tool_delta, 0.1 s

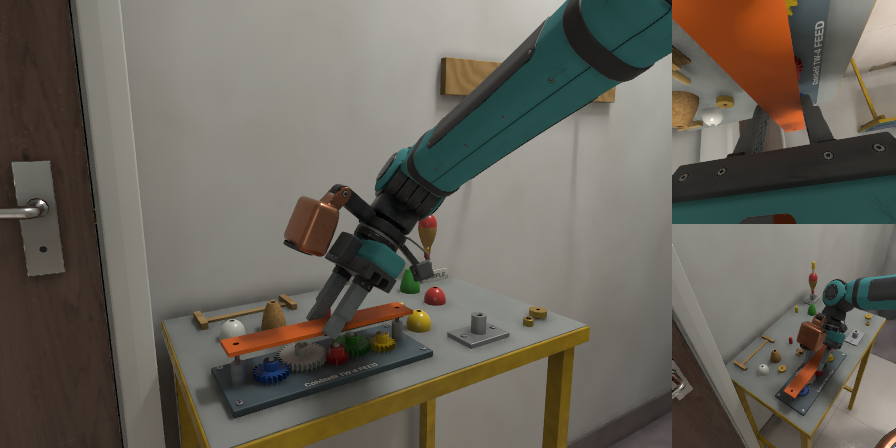R -19 227 541, -56 77 -30, 47 -1 -88, 39. Camera 289, 0 17 98, 100 2 0

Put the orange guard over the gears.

R501499502500500500490
